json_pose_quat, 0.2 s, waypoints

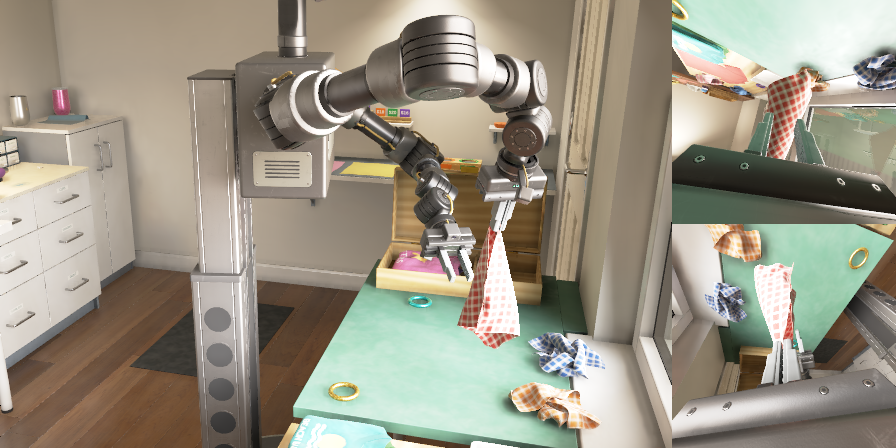R 462 -262 358, -9 38 -92, -97 -24 -1, 2. L 420 -120 194, 22 -85 -48, 96 26 -3, 30. Base. Camera 209 -1473 742, -4 95 -31, 100 4 1
{"right": {"position": [0.462, -0.262, 0.358], "rotation": [0.125, -0.773, 0.602, 0.155], "gripper": 0.002}, "left": {"position": [0.420, -0.120, 0.194], "rotation": [0.398, 0.518, 0.688, -0.318], "gripper": 0.030}, "base": [0.000, 0.000, 0.000]}

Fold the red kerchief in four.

{"right": {"position": [0.461, -0.274, 0.364], "rotation": [0.106, -0.797, 0.578, 0.141], "gripper": 0.000}, "left": {"position": [0.399, -0.134, 0.167], "rotation": [0.474, 0.456, 0.684, -0.315]}}
